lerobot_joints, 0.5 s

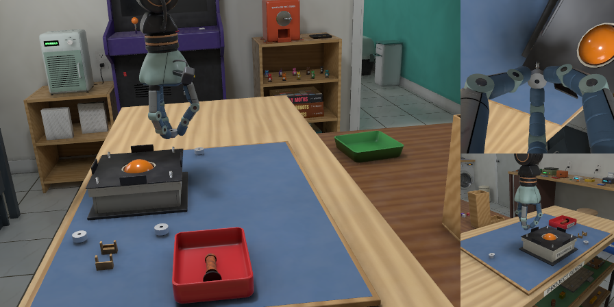R joints -10 28 90 -2 54 -168, 516 96 115, 1 0 -100, -100 1 -1, 16, tips 0 -16 147, 14 8 146, -14 8 147. Torso joints 256. Base. Camera 583 -799 388, 4 94 -35, 100 -7 -6
{"j1.pos": -10.4, "j2.pos": 27.6, "j3.pos": 89.9, "j4.pos": -2.2, "j5.pos": 53.6, "j6.pos": -167.6, "grip.pos": 12, "thumb_x.pos": 0.0, "thumb_y.pos": -16.3, "thumb_z.pos": 146.7, "index_x.pos": 14.4, "index_y.pos": 8.2, "index_z.pos": 146.2, "middle_x.pos": -13.6, "middle_y.pos": 7.8, "middle_z.pos": 146.6, "t1.pos": 256.2, "forward.pos": 0.0, "left.pos": 0.0, "turn_left.pos": 0.0}

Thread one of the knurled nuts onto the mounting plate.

{"j1.pos": -10.6, "j2.pos": 28.6, "j3.pos": 91.0, "j4.pos": -2.4, "j5.pos": 51.5, "j6.pos": -167.1, "grip.pos": 1, "thumb_x.pos": 0.0, "thumb_y.pos": -8.5, "thumb_z.pos": 143.1, "index_x.pos": 7.9, "index_y.pos": 3.5, "index_z.pos": 143.0, "middle_x.pos": -6.4, "middle_y.pos": 2.0, "middle_z.pos": 142.6, "t1.pos": 256.2, "forward.pos": -0.1, "left.pos": -0.2, "turn_left.pos": 0.0}
